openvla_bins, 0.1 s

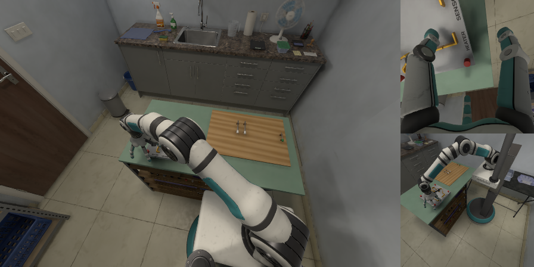R -334 84 888, -4 55 84, -99 11 -11, 158, tips 0 -89 147, 87 -28 146, 51 71 147, -52 71 147, -87 -28 146. Base. Head 12 54. Camera 1699, 0 -58 -81

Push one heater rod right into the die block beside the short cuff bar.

128 128 128 128 128 128 254 128 128 128 128 128 128 128 128 128 128 128 128 128 128 128 128 128 128 128 128
